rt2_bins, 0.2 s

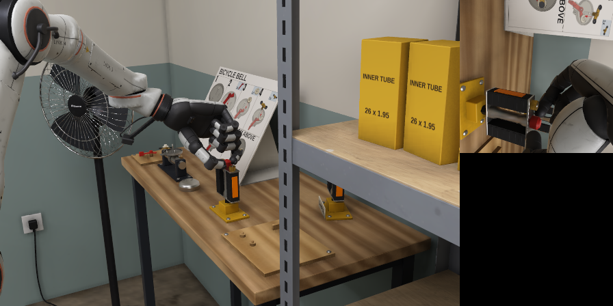R 726 83 123, 2 -78 -63, 100 6 -4, 13, tips 23 41 155, 25 88 156, 9 62 97, -14 59 86, -31 57 78. Camera -137 -647 506, 73 62 -30, 64 -77 -4

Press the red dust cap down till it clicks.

0 128 129 129 128 128 128 232 128 128 128 128 128 128 128 128 128 128 127 130 128 128 128
